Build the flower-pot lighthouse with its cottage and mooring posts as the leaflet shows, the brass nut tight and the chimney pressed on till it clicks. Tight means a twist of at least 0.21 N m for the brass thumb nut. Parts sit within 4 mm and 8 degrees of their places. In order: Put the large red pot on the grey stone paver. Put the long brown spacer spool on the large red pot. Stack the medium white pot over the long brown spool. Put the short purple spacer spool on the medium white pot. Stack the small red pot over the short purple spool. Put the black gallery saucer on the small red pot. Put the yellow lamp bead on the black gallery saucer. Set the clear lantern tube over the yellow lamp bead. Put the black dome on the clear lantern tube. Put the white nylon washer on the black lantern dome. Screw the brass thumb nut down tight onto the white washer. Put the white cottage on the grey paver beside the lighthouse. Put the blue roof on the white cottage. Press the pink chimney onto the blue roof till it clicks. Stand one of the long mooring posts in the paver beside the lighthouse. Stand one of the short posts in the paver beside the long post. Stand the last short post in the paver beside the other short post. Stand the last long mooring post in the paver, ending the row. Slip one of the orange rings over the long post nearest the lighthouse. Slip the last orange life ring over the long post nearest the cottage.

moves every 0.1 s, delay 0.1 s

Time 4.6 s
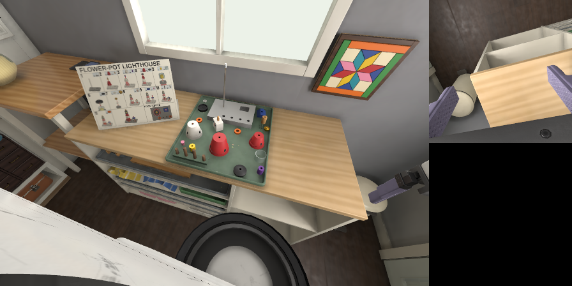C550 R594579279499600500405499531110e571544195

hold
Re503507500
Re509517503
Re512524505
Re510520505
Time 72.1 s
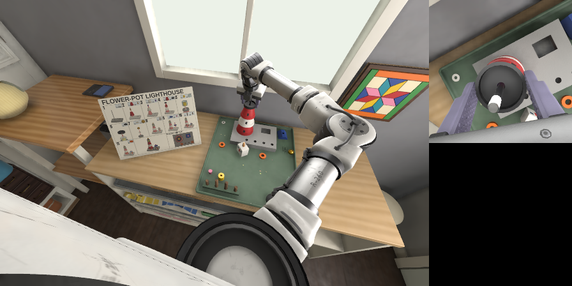C550 R539618411516594530588500453057e569564312

R500500500500500500500
hold
R500498500
R500488499e500498500
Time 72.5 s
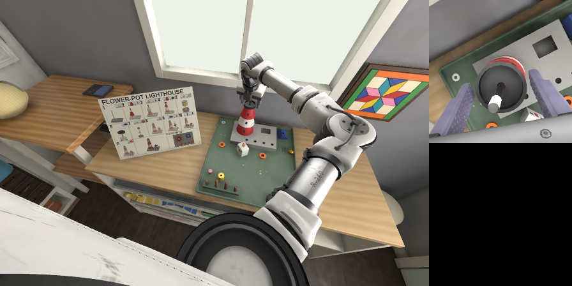C550 R539618411516594530588500453068e570564312

R500476499
R499465500
R498460499
R495470490499500500500
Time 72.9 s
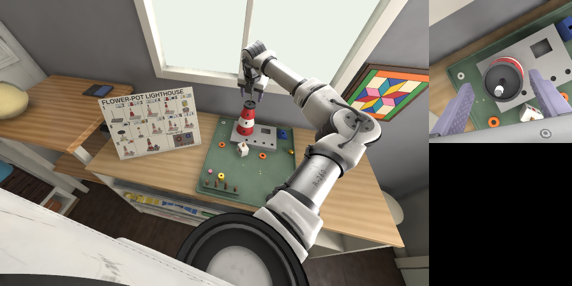C550 R539607411516594530588500453068e569561312

R491487480497499501476
R486509469496499502500
R481526462495499503500
R480534459494499503500
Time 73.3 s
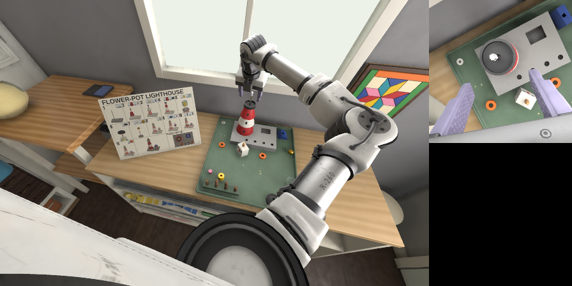C550 R534604401514595527589500454061e571557309

R480535458494498503500
R480535457494498503500
R480535458495499503500
R479535458495499502500
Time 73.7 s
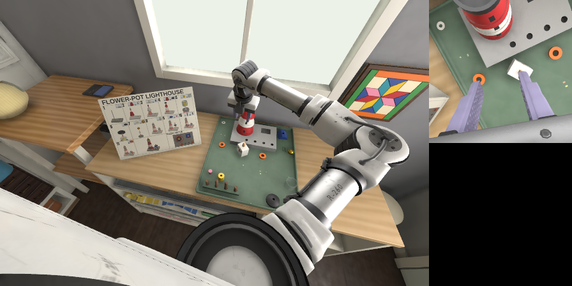C550 R526619383509598520590500456044e578563303

R480534458494499502500
R480534458494498503500
R480534458494498503500
R479534458493498503500e505522492
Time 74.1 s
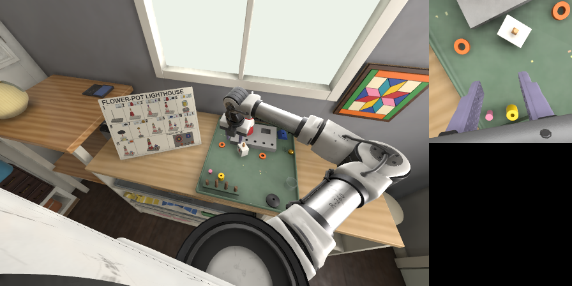C550 R517633364506599512591500458044e581570298

R480534458493499503500e503524493
R481533459494499503500
R482530462495498502500
R486524470496499502500
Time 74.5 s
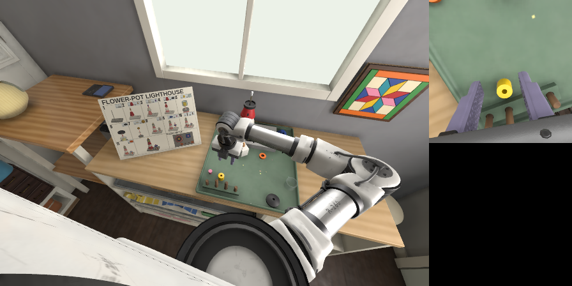C550 R509647346502600504592500460044e583579295

R490516480497499501500
R495508490
hold
hold
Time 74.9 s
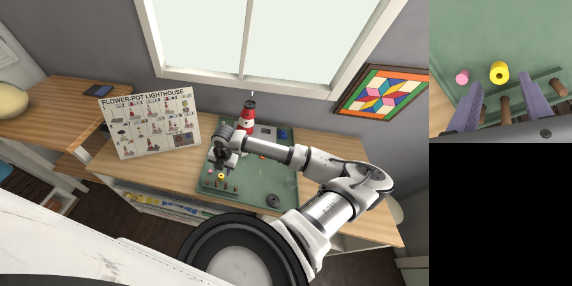C550 R505653339501600500592500462044e583583294

hold
R500500500
R500501500
R499508499
R498516498
R498520499
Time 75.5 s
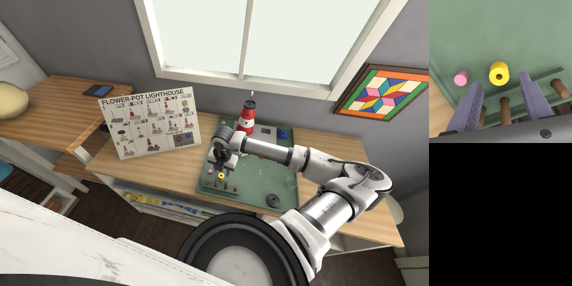C550 R505656339501600500592500462044e582584294

R499519500
R500515500
R500511500
R500506500
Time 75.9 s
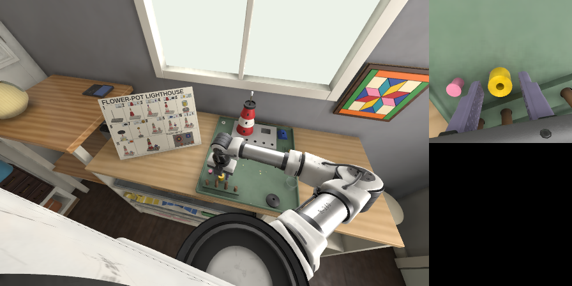C550 R504663338500600500592500462044e582588294

hold
hold
R500499500500500501460
R500499500500500501460
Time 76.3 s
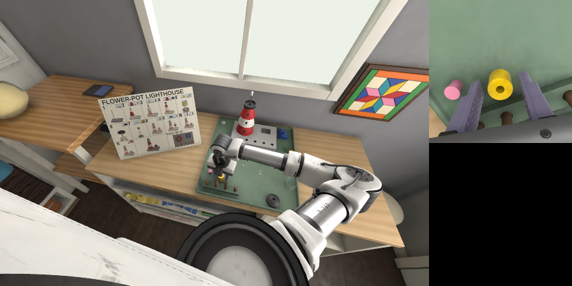C550 R504664338500600500592500462044e581589294

R500500500500500500460
hold
hold
R500500500500501500471
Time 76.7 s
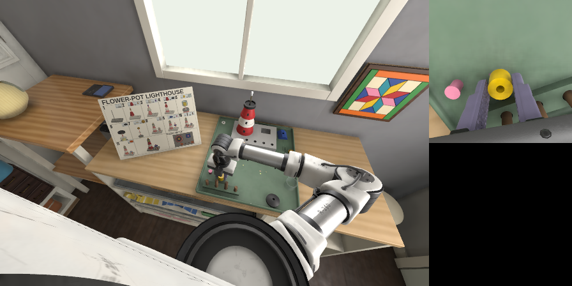C550 R504664338500600500592500462026e582589294

R500498500
R500489500500500500500
R500478500
R500466500
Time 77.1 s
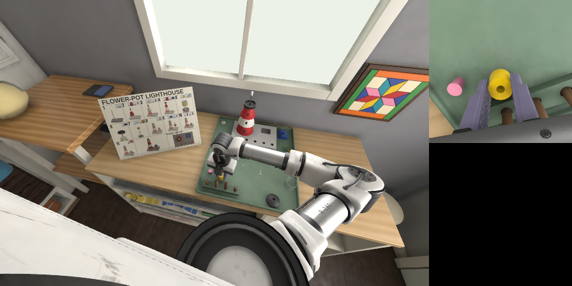C550 R504661338500600500592500461025e582588294

R501459501
R504457508499498500500e503480501
R508458517499497500500e499481504
R513461527500495500500e498481505
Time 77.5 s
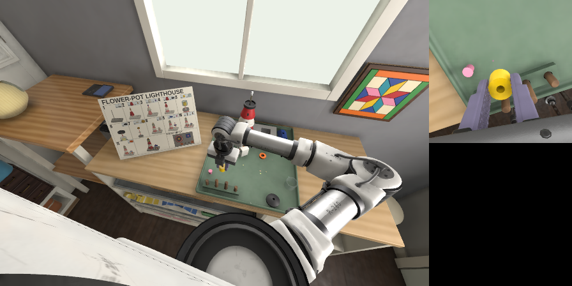C550 R506643341500600500593500463025e583579294

R517464534500493500500
R519467537500493500500
R520466539500493500500
R520466539500492500500
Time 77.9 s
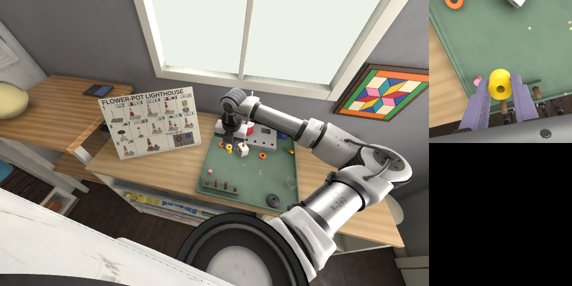C550 R513628356500600500596500472025e582571296

R520466538500492500500
R519467538500493500500
R520467539501493500500
R520468539501492500500
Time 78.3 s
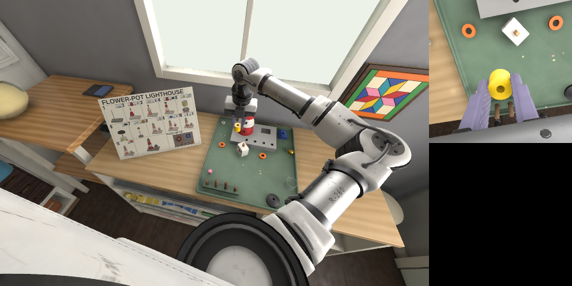C550 R521614372500600499599500483025e578564301

R520469540500491499500
R521470541500491499500
R521472542501492500500
R521476541501494500500
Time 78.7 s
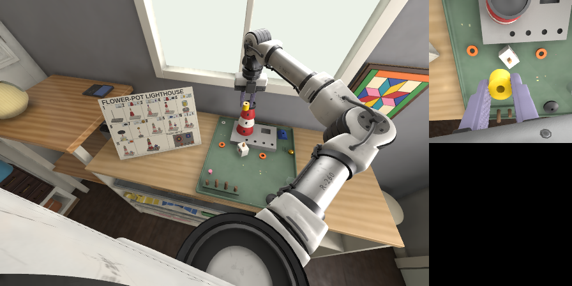C550 R530600390500600499600500496025e571557309

R520480539501495499500
R517487531501496499500
R512493522501497499500
R506497511
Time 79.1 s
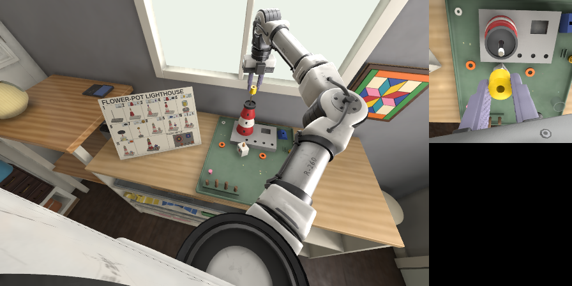C550 R538593405500600500600500503025e561553318

R502499504
R501500501500500500500
R500501500
R500501501
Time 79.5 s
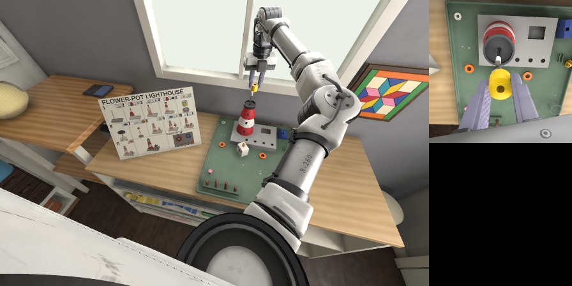C550 R539592407500600500600500504025e558552320

R500504507501500500500
R500507512
R501509510501500500500
R500509506
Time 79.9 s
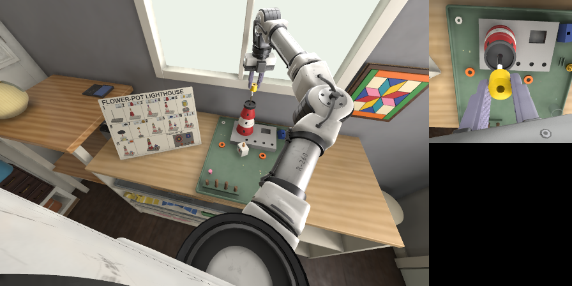C550 R539594410500600501600500504025e556553322

R500508502
R500508500
R501513500
R501518500
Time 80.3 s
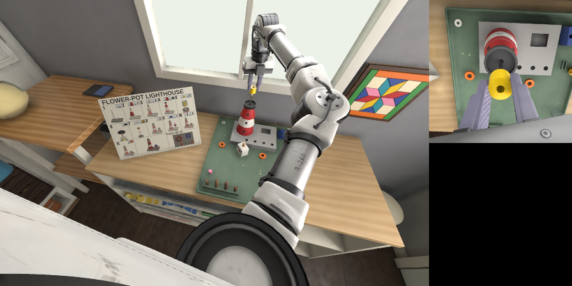C550 R539598411500600501600500504025e556555323

R500521500
R500522500
R500525501
R500526500
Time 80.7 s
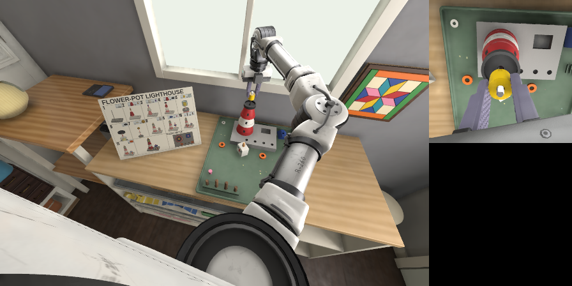C550 R539607411500600501600500504025e557559322

R500521500
R501513500e502512500
R501506500e501508500
Re500502500
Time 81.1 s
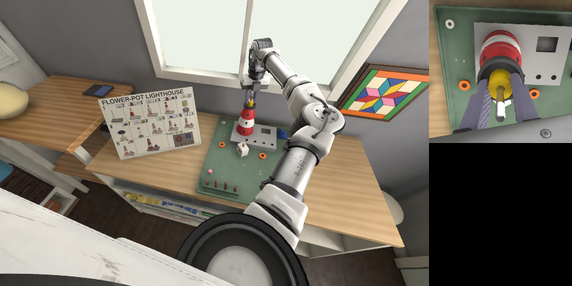C550 R539615411500600502600500504025e559564322

hold
hold
R500501500500500500512
hold
hold
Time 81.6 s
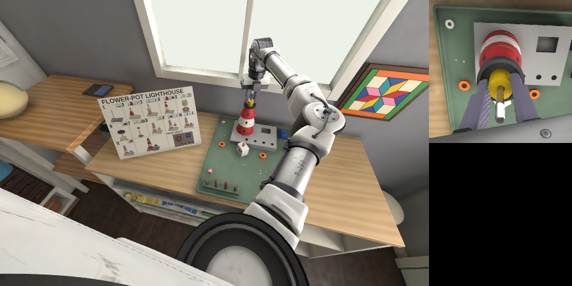C550 R539614411500600502600500504025e559564322

hold
hold
hold
R500498500
R500489501
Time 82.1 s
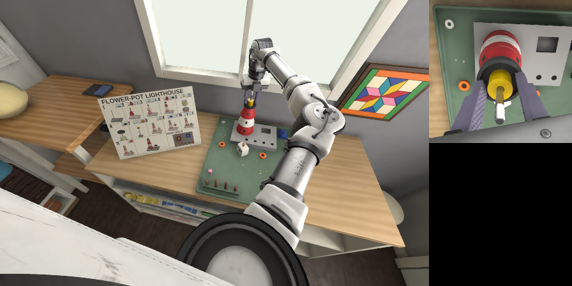C550 R539615411500600502600500504037e559564322

R500478500
R499467500
R500464497
R507478486500495500500
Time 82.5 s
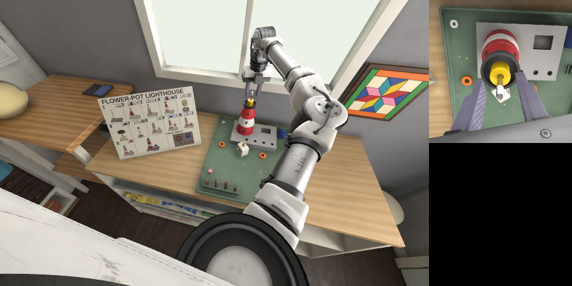C550 R539604411500600502600500504037e558560322

R515500473499491500527
R520517464499488500500
R521525460499486500500
R522527459499486500500
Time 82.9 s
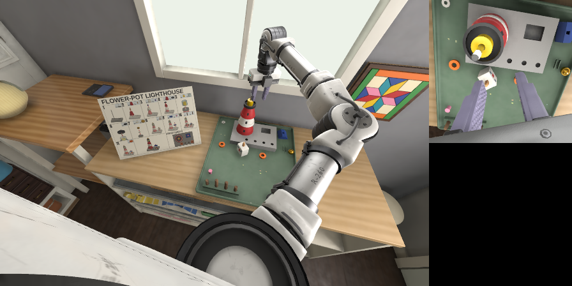C550 R545605399500600501598500518037e567559314

R522528459499486500500
R522528458499486500500
R521528459499487500500
R521528459499488500500
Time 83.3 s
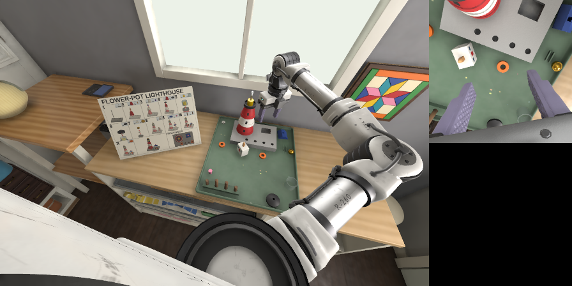C550 R555617381500600501592500538064e581565297

R522528459499488500500
R522527459499486500500
R522527459499485500500
R521528459499485500500
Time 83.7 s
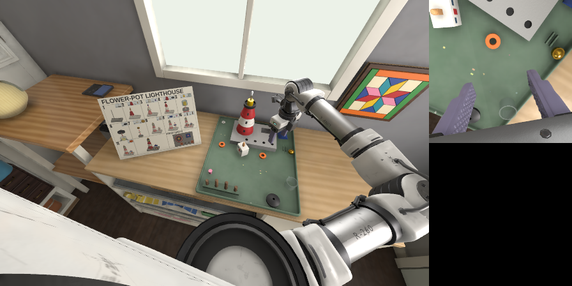C550 R564628364500600501583500556064e590571279

R521527458499485500500e508517456
R522527458499485500500
R522527459499486500500
R520526461499487500500
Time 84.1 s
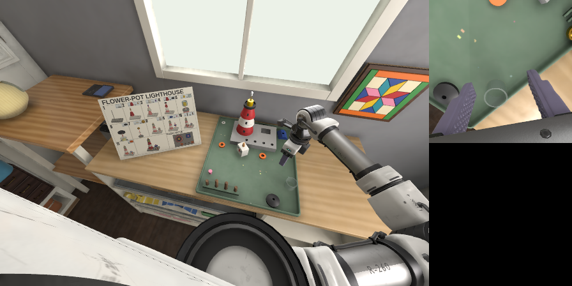C550 R574641346500600500568500573064e594579260

R519524464500488500500
R515519471500490501500
R510512480499493500500
R505506490499497500500
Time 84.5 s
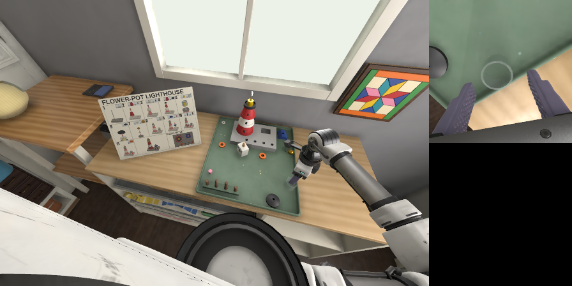C550 R581650332500600501555500583064e594582244

hold
hold
hold
R499510501
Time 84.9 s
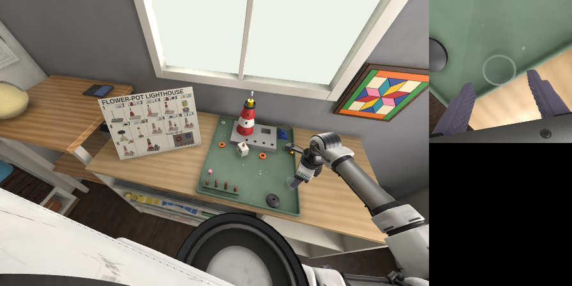C550 R582651331500600500554500584064e594582241

R498520501
R498525501
R499525500
R500520500
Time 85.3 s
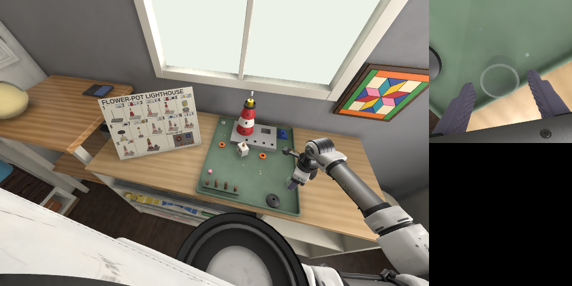C550 R581659331500600500554500584064e593586242

R500513500
R500507500
R500502500
hold
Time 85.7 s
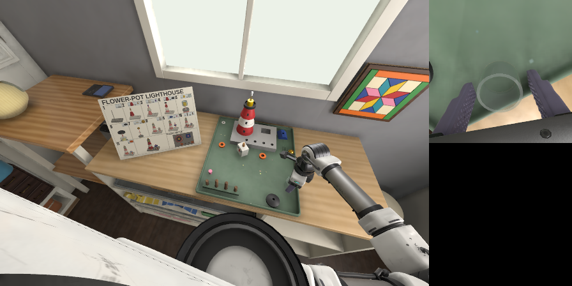C550 R581664331500600500554500584064e593589243

R500499500500500500460
R500500500500500500460
R500500500500500500460
R500500500500500500460
R500500500500500500460
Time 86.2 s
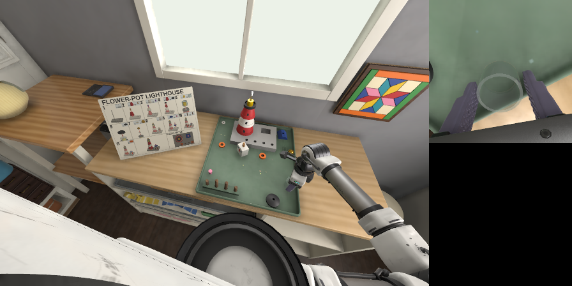C550 R581664331500600500554500584047e593589243

R500500500500500500490
R500498500500500500490e499504499
R500488500500500500490e500499499
R500477500
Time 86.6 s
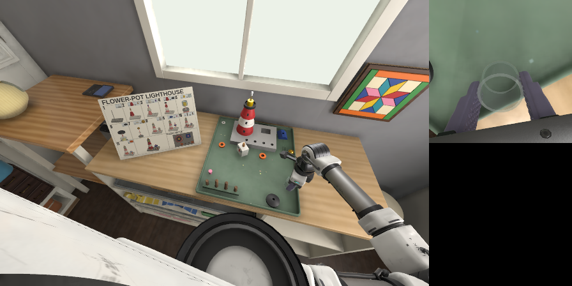C550 R581664331500600500554500584046e593589243

R500466500
R499459502
R495456509500502500500
R490457519500505500500
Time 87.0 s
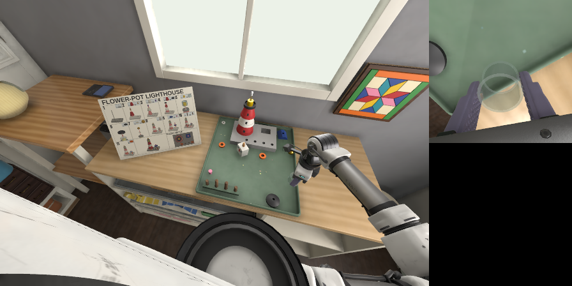C550 R581650331500600500554500584046e594582242

R485461529500507500500
R481465536500509500500
R480466539500510500500
R480466540500510500500
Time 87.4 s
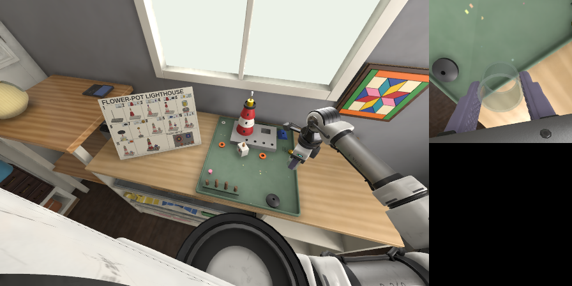C550 R575633342500600500562500578046e595574254

R480466540501510500500
R479466540501510500500
R479466539500510500500e488485543
R479466540500510500500
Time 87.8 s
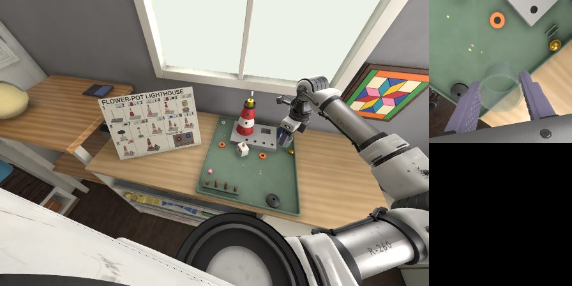C550 R566619359500600500574500568046e592566273

R479467540501511500500
R479468540501511499500
R479469542501511499500
R478472543501512500500
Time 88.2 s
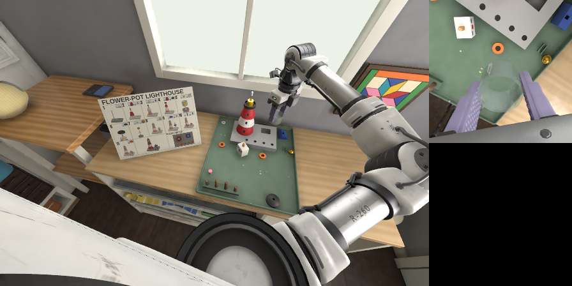C550 R557604376500600500584500555046e584559291

R477476544501512500500
R477480545501511500500
R477486545500510500500
R478492544501508500500
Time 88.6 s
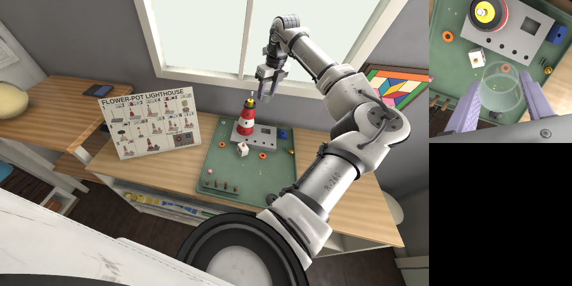C550 R547594395500600500592501540046e570552310

R482498535501506499500
R489502523501505499500
R495503512
hold
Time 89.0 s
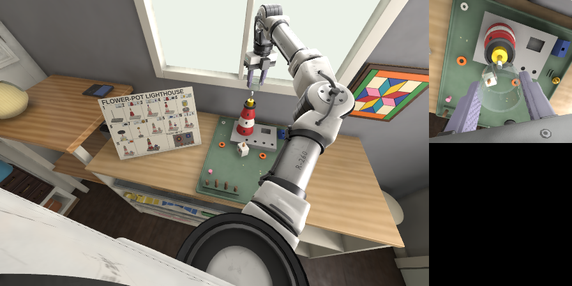C550 R539592410500600500595500530046e554551323

hold
hold
R501509500499500501500
R501519500498500501500
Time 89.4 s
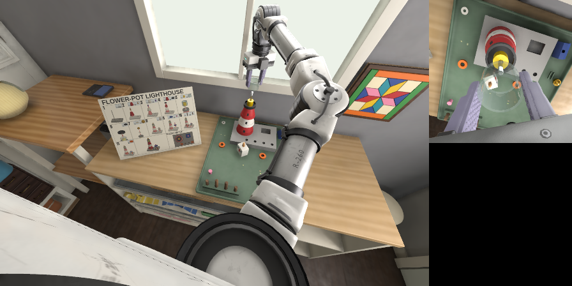C550 R539592411500600500596500530046e553551323

R501525500
R500525500
R500525500
R500524500
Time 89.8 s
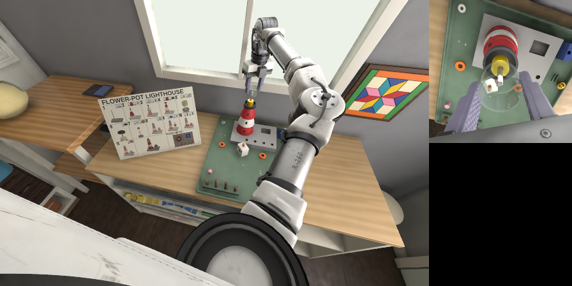C550 R539602411499600498596501529046e555556324

R500523500
R500518500
R500513500
R501509500
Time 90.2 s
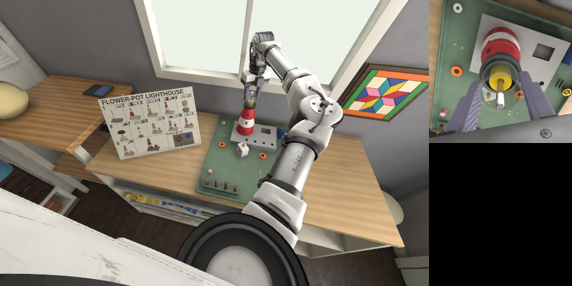C550 R539611411499600498596501530046e556560323

R501507500
R500507500
hold
hold
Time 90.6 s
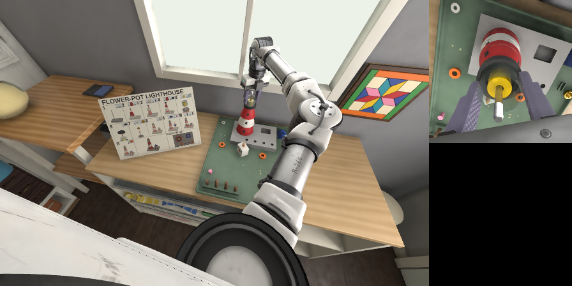C550 R539615411499600498596501529046e557562323

hold
hold
R500500500500500500511
hold
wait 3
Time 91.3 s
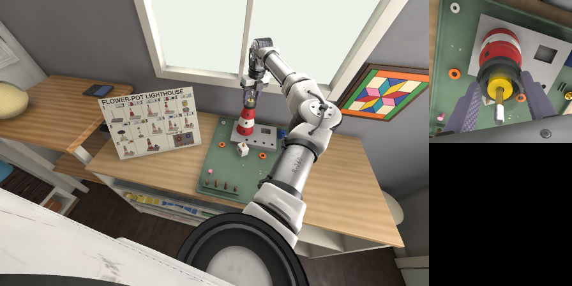C550 R539615411499600498596501529056e557562323

hold
R500495500
R500485500
R500473500
R500463500
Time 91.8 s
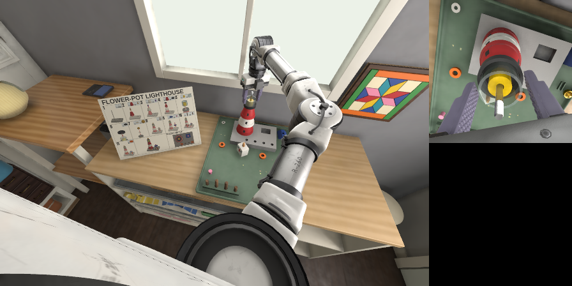C550 R539612411499600498596501529057e556561323

R501470491
R504490476500501500500
R509510464500502500515
R510521458500502500500
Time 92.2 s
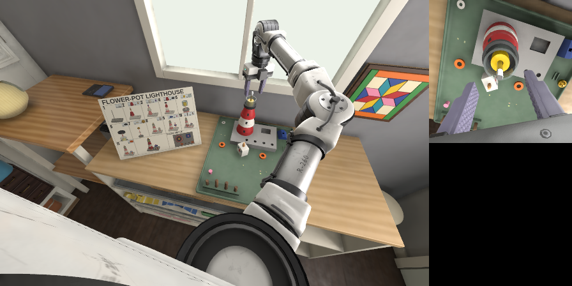C550 R540602406499600499596501529057e560556320

R509526456500502500500e537515464
R509528455500503500500e534517462
R509527455500503500500
R509527454499502500500
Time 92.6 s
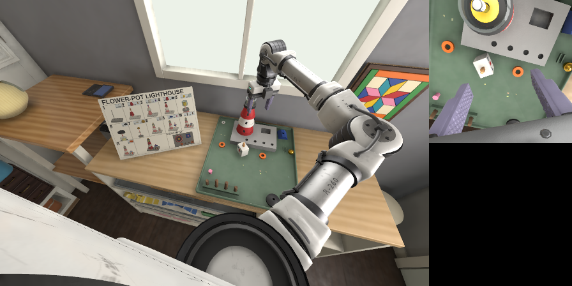C550 R544611388500600500597500526072e576561304

R509528454499502500500
R509528455500502500500
R509528455500502500500
R509527455499502500500
